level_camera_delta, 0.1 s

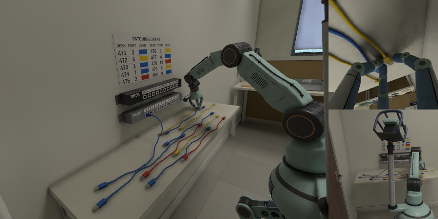R 227 393 1157, 24 91 35, 3 -36 93, 16, tips 0 -8 147, 27 15 146, -8 5 147. Base. Camera 413, -2 33 94, 100 6 0

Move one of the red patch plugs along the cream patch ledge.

R500493500500500500499t500501499i499500501m500500500
